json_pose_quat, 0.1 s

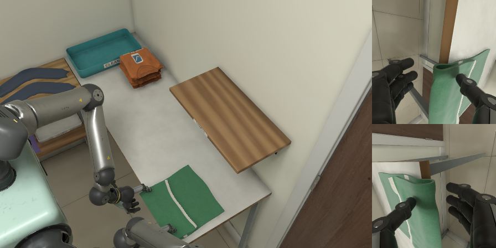R 411 -94 763, 65 -1 -76, -76 1 -65, 50, tips 0 -40 145, 23 29 146, 0 28 146, -23 32 147. L 410 106 760, 65 0 -76, 76 -1 65, 65, tips 0 47 145, 23 -41 147, 0 -36 147, -23 -44 147. Base. Camera 179 -581 2130, 34 52 -78, 84 -54 1
{"right": {"position": [0.411, -0.094, 0.763], "rotation": [0.241, -0.659, 0.669, -0.245], "gripper": 0.050, "thumb": [0.000, -0.040, 0.145], "index": [0.023, 0.029, 0.146], "middle": [0.000, 0.028, 0.146], "ring": [-0.023, 0.032, 0.147]}, "left": {"position": [0.410, 0.106, 0.760], "rotation": [0.245, 0.666, 0.661, 0.245], "gripper": 0.065, "thumb": [0.000, 0.047, 0.145], "index": [0.023, -0.041, 0.147], "middle": [0.000, -0.036, 0.147], "ring": [-0.023, -0.044, 0.147]}, "base": [0.000, 0.000, 0.000]}

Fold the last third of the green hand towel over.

{"right": {"position": [0.414, -0.095, 0.765], "gripper": 0.041, "thumb": [0.000, -0.035, 0.145], "index": [0.023, 0.024, 0.146], "middle": [0.000, 0.023, 0.146], "ring": [-0.023, 0.027, 0.147]}, "left": {"position": [0.413, 0.105, 0.763], "gripper": 0.057, "thumb": [0.000, 0.043, 0.145], "index": [0.023, -0.036, 0.147], "middle": [0.000, -0.031, 0.147], "ring": [-0.023, -0.039, 0.147]}}
